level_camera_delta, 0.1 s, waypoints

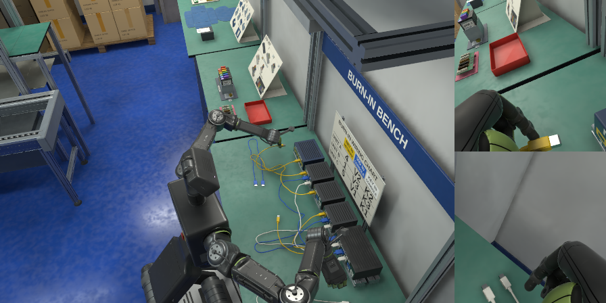R 318 1329 603, 15 99 6, 36 0 -93, 12, tips 15 28 124, 15 66 126, 6 43 74, -10 40 66, -21 39 60. L 180 1372 1410, 29 95 8, 22 1 -98, 1, tips 16 -36 123, 18 -59 125, 7 -45 63, -10 -43 56, -21 -41 51. Base. Camera 1498, -6 70 71, 100 8 0

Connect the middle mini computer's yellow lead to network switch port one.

R500500501500500500499t500500500i500501500m500500500r500500500l500500500 L501500500500499500499t504481493i501521491m500500500r500501500l500500500 B500500499
